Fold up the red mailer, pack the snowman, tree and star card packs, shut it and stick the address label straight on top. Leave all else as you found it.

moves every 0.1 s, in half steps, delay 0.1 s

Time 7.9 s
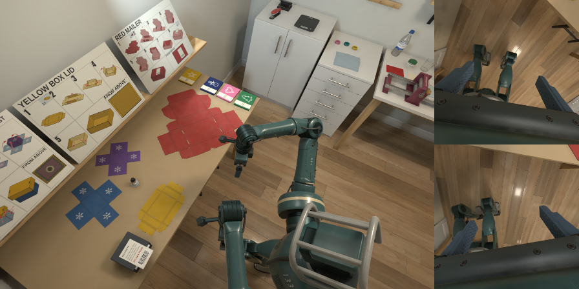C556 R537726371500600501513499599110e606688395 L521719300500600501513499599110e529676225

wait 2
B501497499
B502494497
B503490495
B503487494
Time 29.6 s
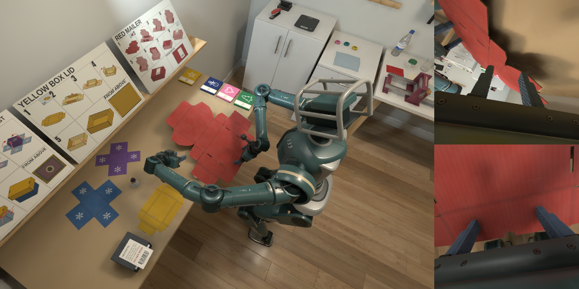C556 R550796422457587523548500588100e576729482 L469759403546558567411529536045e508715328

R488524506515500526500 L497496524517472444500
R493514505509500516500 L498496526517474444500
L501496525519474443500
L503496525519474443500
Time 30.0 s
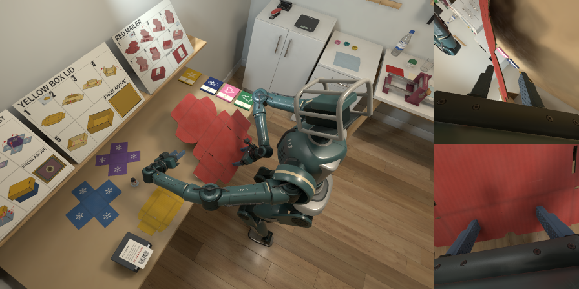C556 R549799423447580529548500588100e574731478 L468758408550532580422557526045e508722332

L501496525519476443500
R498500500 L500496527519476443500e510536484
L501496525518476447500
L499498514509484467500
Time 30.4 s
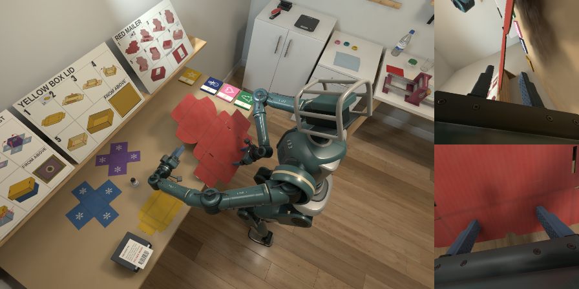C556 R549799423447580529548500588100e574732478 L469758413541500591447582524045e509732331

L499498504505494489500
hold
L500500500500500500500
L500500500
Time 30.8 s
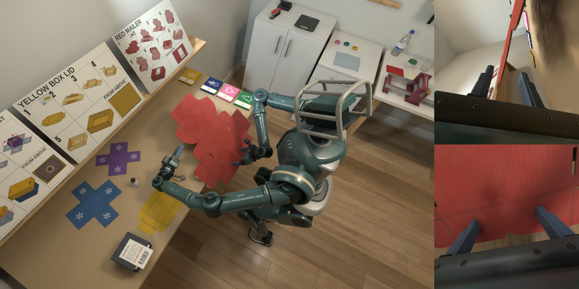C556 R549799423447580529548500588100e574732478 L469757414536492593455586525045e510734328

L503500505500500502481
L517494524501500504500
L533486546503500505500
L534488559503498505500
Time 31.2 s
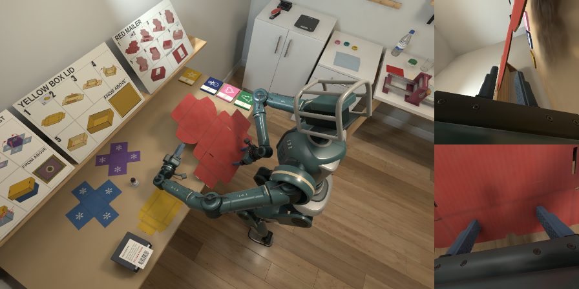C556 R549799423447580529548500588100e574732478 L471756418536493593453585525026e510734328

L529492562
L524494565500500500500
L523494561
L514498538
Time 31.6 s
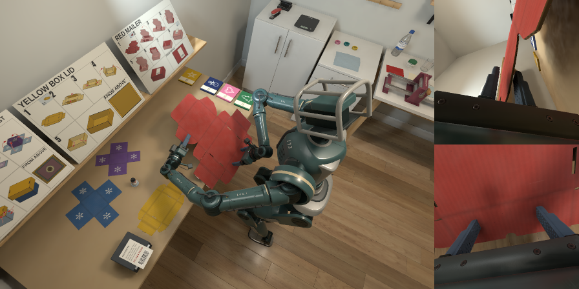C556 R549799423447580529548500588100e574732478 L477755431536492593452584525026e510734330

hold
hold
hold
L500500500500500500497
hold
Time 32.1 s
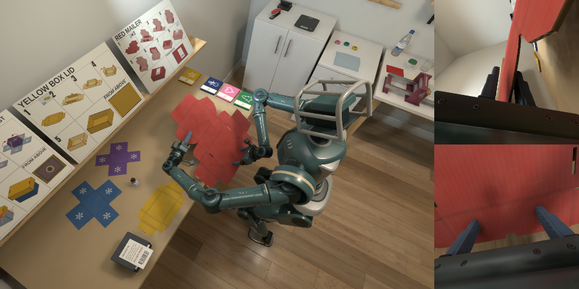C556 R549799423447580529548500588100e574732478 L478754434536492593452584525026e510734332

hold
L500500500500500500497
hold
L500500500500500500497
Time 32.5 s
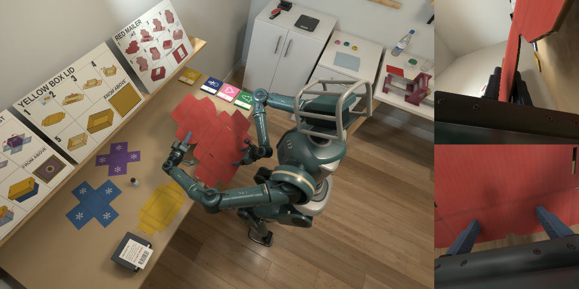C556 R549799423447580529548500588100e574732478 L478754434536492593452584525020e510734332

hold
L500500500500500500497
hold
L500500500500500500497
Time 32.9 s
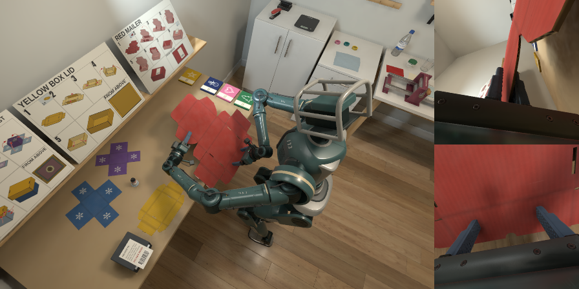C556 R549799423447580529548500588100e574732478 L478754434536492593452584525014e510734332

hold
L500500500500500500497
hold
L500500500500500500497
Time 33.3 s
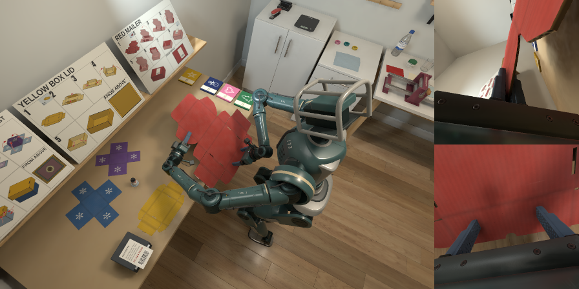C556 R549799423447580529548500588100e574732478 L478754434536492593452584525005e510734332

hold
hold
R500496500
R502472498502498502500e488464491
R500444500503498505500e483440492 L500500500500500500507
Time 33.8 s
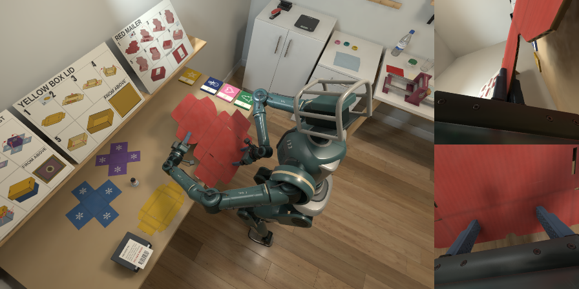C556 R549799423447580529548500588100e574732478 L478754434536492593452584525002e510734332

R478430507505500507500e490438498
R451432520506500510500
R428438529506500510500
R421448532506500510500
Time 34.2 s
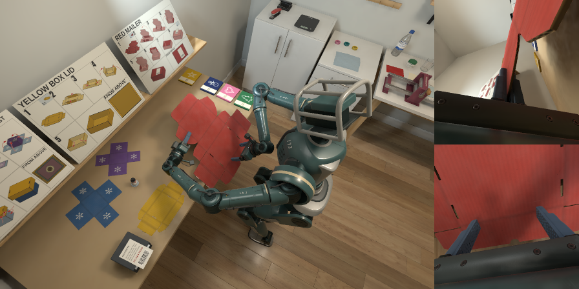C556 R544786425443576531547500588100e572719478 L478754434536492593452584525003e510734332

R428476529507500514500
R443506526509500516500 L502500500502500502500
R465520517506498512500 L504500499507500514500
R482522508 L507500495514500528500e500502498
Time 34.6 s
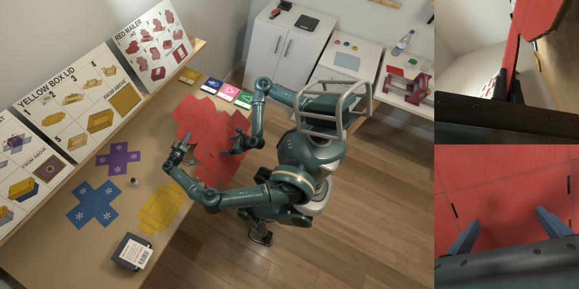C556 R528781431435568535547500588100e573714480 L479754434536492593451583526003e510735332

R491522504 L512500492519500535500
R493522503 L519504490521500535500
R495528503 L526512485519500535500
R495532503 L536514484519502535500
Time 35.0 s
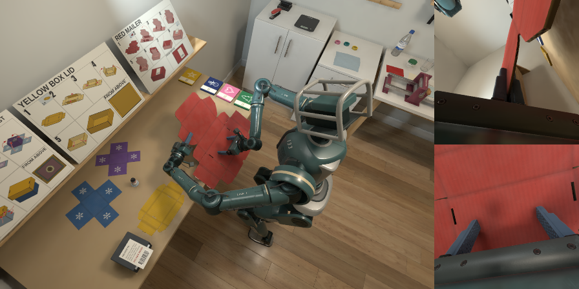C556 R526784432434567535546500589100e573716480 L481754433538490592434567534003e510736331

R498526502 L546500478519504541500
R500520502498502498500 L555482473518506547500
L560476470517506551500e506480444
L562480469515506553507
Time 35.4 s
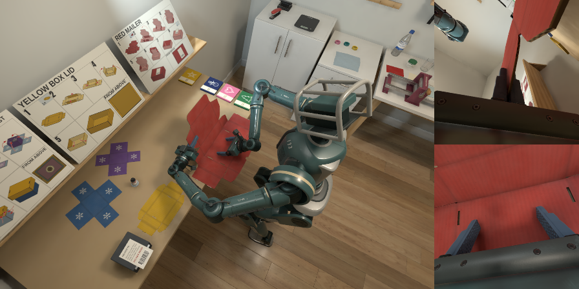C556 R525786432433566535546500589100e573717480 L489754428541489590418538542003e512738322

R504516501 L562490469514504554500
L560496470514504554500
L560502470515502553500
L560510470515500553500
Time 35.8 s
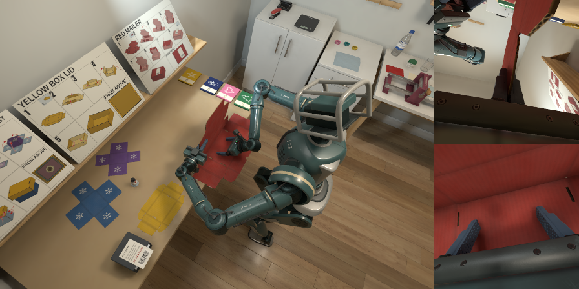C556 R526786432433565535547500588100e573717479 L502752421546494589411497546003e515735310

L559516472515500553500
L555520475515498551500e522492458
L538516484511498535500e514490472
Le507496489
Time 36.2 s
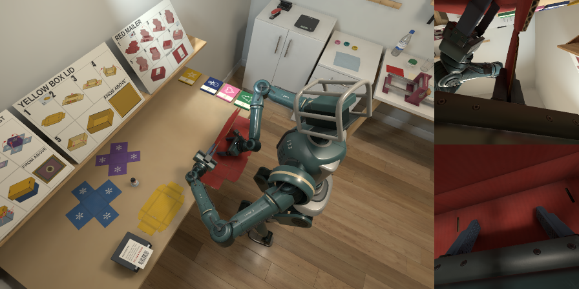C556 R526786432433566535547500588100e573717479 L515755414545501589420456541003e521734298

L483492511491502484500
L457480525481504457500
L441478534476504443500
L436482539479502440500
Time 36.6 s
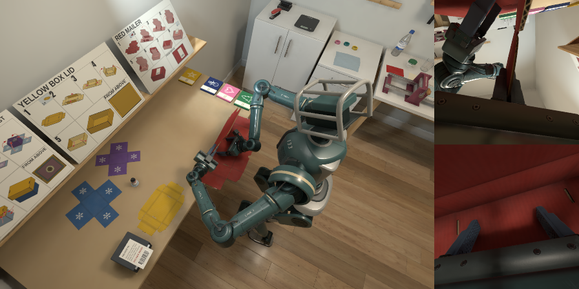C556 R526786432433566535547500588100e573717479 L512754416546501589416468544003e519734301

L432488540479500438500
L430494540480498436500e476502562
L430502540481498436500e479504567
L432510540483496437500
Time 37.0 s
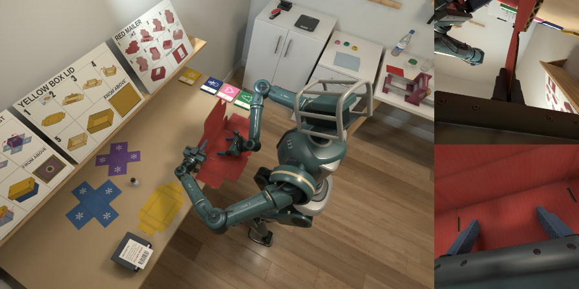C556 R526786432433566535547500588100e573717479 L499753423546496589413514546003e514734314

L432520538481494438500
L439526534480494442500
L460516522488494462500
L482504508
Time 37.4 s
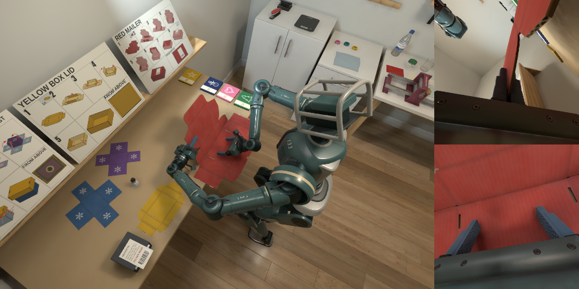C556 R526786432433566535547500588100e573717479 L486757430541490591427556539003e511737328

hold
hold
R502512502 L494498501502498498500
R499508504 L491498504
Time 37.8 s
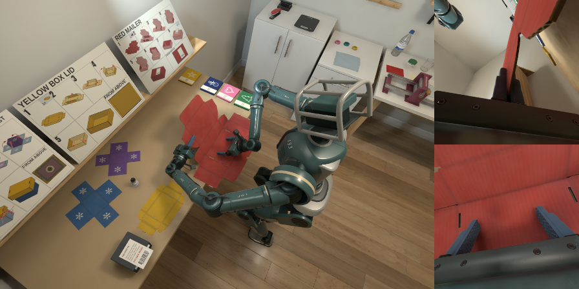C556 R526786432433566535547500588100e573717479 L484758432540490591430562537003e511738330

R492506506499502496500 L486498507502500498500
R490506508498504498500 L483498511502502500500
R488508510498504498500 L482500514502502500500
R488508510500504498500 L483500513502502500500
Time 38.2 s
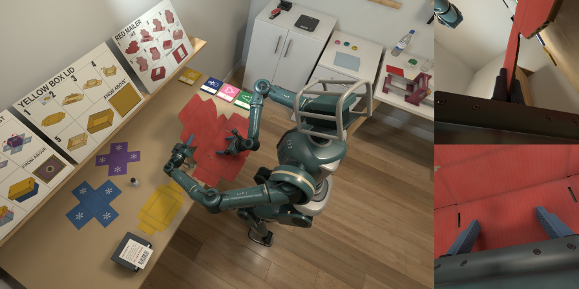C556 R524786433434566536548500588100e573717480 L482758433541490591431562538003e511738333

R492512508 L488500508
R497518503 L493500505
hold
L498496502
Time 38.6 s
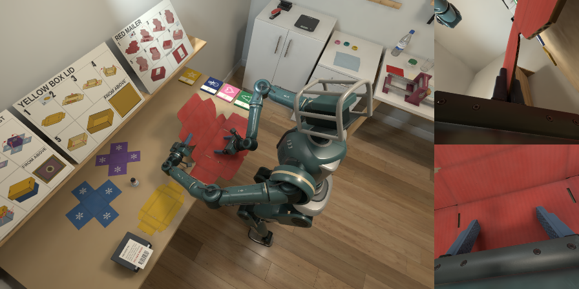C556 R522786434434566537549500587100e573717480 L480758435542490590431561539003e511739339

R504516501
hold
R504516501499500496460 L495498497500500498540
R504516501499500496460 L489500483500500498540
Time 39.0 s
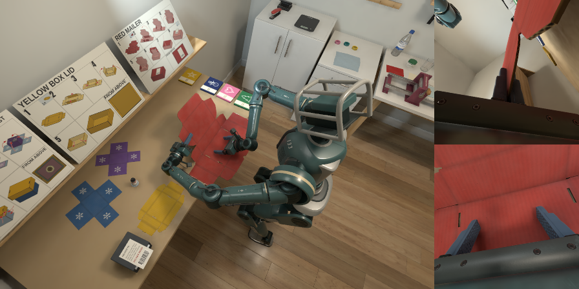C556 R522786434434565537549500587100e573717479 L480758435542490590431561539003e511738339

R502514500499500496460 L482504463500500498540
R504514501499500496460 L470514434
R504514501499500496460 L459516411
R504514501499502496460 L455516400
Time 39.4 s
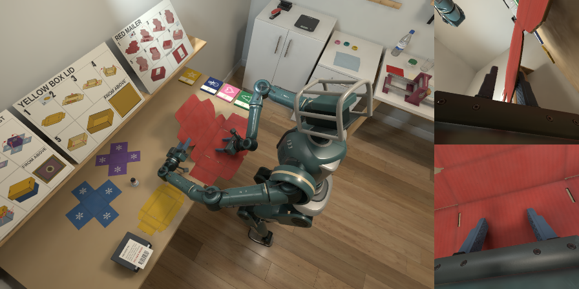C556 R522786435434565537549500587061e573717479 L474759422542489590431561539040e511739335

R502514500499500496460 L462512403497502505500
R502514500499500496460 L493502423486508526500e494462452
R504508501497500495460 L529490445475514546500
R513484497494500490466 L553484463469518555500
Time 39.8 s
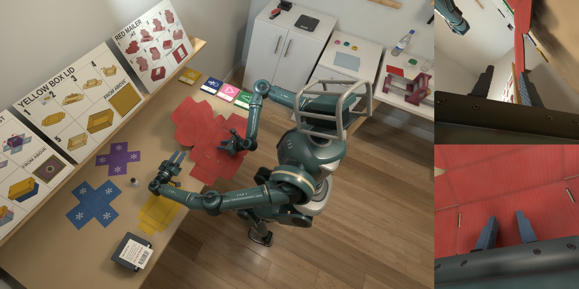C556 R522786435434565537550500587030e573717479 L471760406546501589426555538044e510737331

R520456492490502488500 L561484477466520558500
R536446486480518489500 L563482483466520560500
R553458481470534489500 L563482483468520560500
R564476480463548492500 L564484488466520558500e521428451
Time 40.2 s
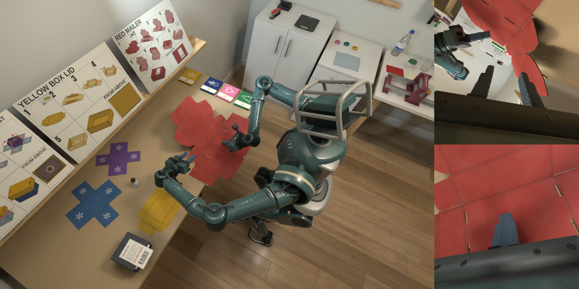C556 R528778432443574535557506582000e574713482 L483756401548541577413529539044e512720311

R568488478461554493500 L566488500465518558500e517432469
R570496479461556493500e502516502 L569494522461518555500e506434499
R568496478461558493500e502492502 L570504544460516549500e495432534
R566496480460558495500e506488510 L565518568463510535500
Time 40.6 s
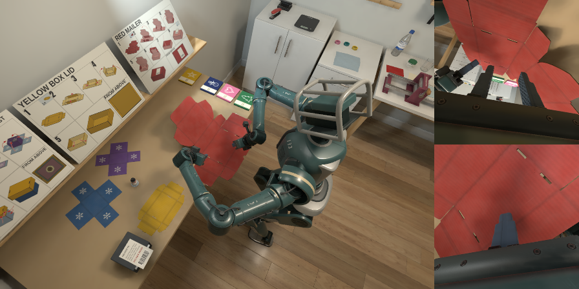C556 R542775428460586531584521550000e575717484 L498754403532576556411504546044e515705305

R568498480462558496500e510504512 L557526585466504523500
R566502480464558496500e510502512 L551530593469500518500
R562508479466560496500e510510512 L549534591471500518500
R557518482472564496500 L543556575476500515500
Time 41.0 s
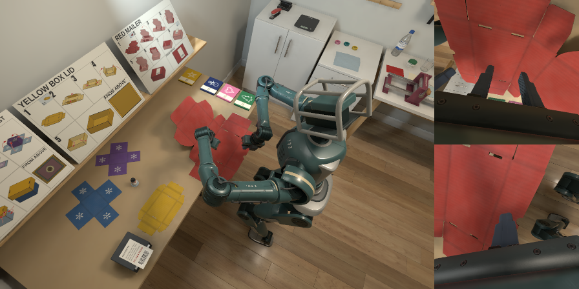C556 R558775423476595519597525497000e577716487 L511761423517593531412500548044e511691333

R553528483478566497500 L532578558481500510500
R547538484484568496500e496530491 L517596533
R540548488490568498500e491520484 L508600510498500502500
R528564494497562503500e492534482 L502574500
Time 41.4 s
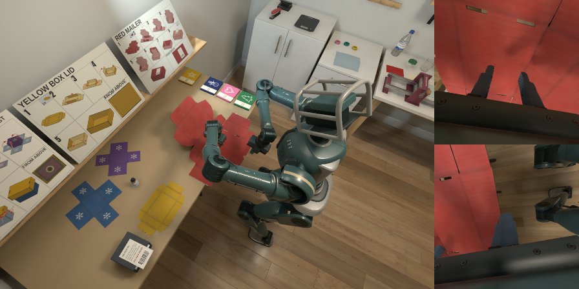C556 R567781420486598516586520453000e577722486 L516777431513597523413500548044e510693348

R512576501502554511500e496550483 L500544500
R487574511506532518500 L498526500
R467560519509512523500 L500524498
R472534516507502516500 L500518498
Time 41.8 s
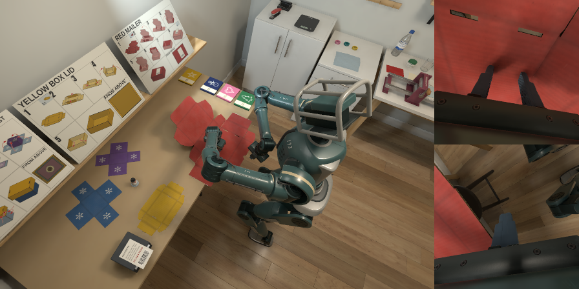C556 R568796421483596523565528430000e576731482 L516786431512597523413499548044e509699351

R488512508503500507500
hold
hold
hold
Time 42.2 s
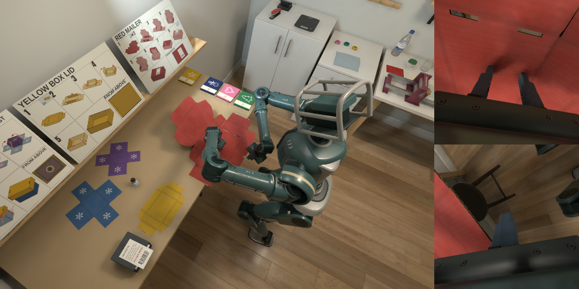C556 R566799422478594525563533430000e576732482 L516786431512596523413499548044e509699351

hold
hold
R496500501
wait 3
R493472505502500502500
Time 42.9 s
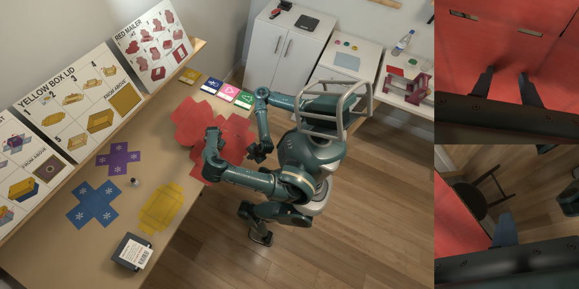C556 R565799422478594525563533430000e576732482 L516786431512596523413499548044e509699351

R486442509503498505500
R479430512503498505500
R475434513503500507500e496436509
R463436520499500512500e504424517
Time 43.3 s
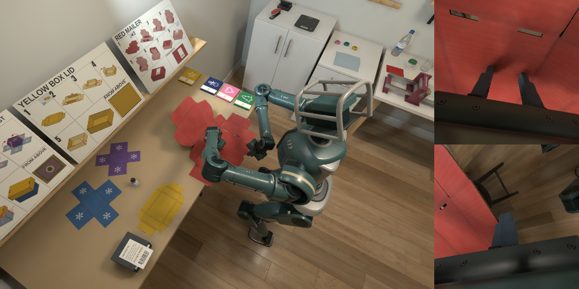C556 R563790424476594526563535431000e576726483 L516786431512596523412499548044e509699351

R454440524494500517500e518438531
R444450529494500525500e526460532 L505518497
R437464533501498533500e523474528
R434480537508498537500e513484513
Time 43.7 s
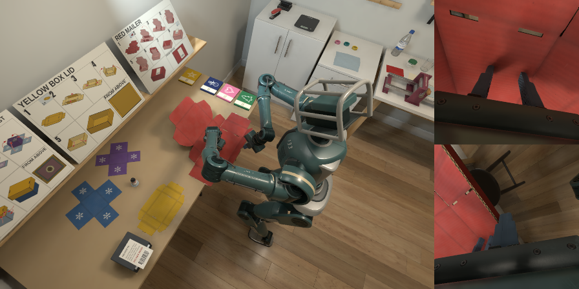C556 R555777428465591524559541430000e579714488 L515786432512596524412499548044e509699351

R432496536516500536500
R435514535517502535500
R442528530516500530500
R463526520510500519500
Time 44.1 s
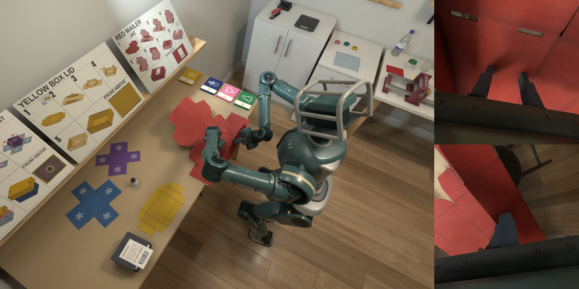C556 R542777435444577531547560435000e580712489 L515786432512596524412499548044e509699351

R488514508503500503500
R516492491491502484500
R539476480481502467500
R556476471475500455500
